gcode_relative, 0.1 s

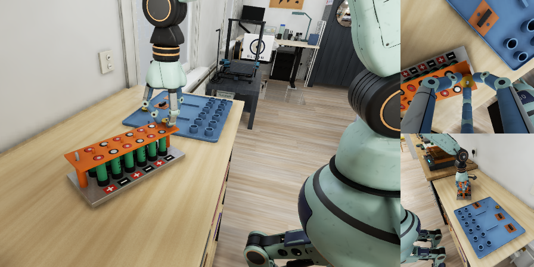R 417 44 96, 0 0 -100, -95 -30 0, 23, tips 0 -20 146, 17 10 146, -16 9 146. Base. Camera 168 508 353, 28 -83 -49, -93 -35 6

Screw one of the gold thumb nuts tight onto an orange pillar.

G91 G1 X-0.1 Y-0.3 Z-0.3 A0.0 B0.0 C0.5 S8.0
M100 (thumb) 0.0 -2.2 0.7
M100 (index) 2.7 1.1 1.2
M100 (middle) -2.5 2.0 1.5
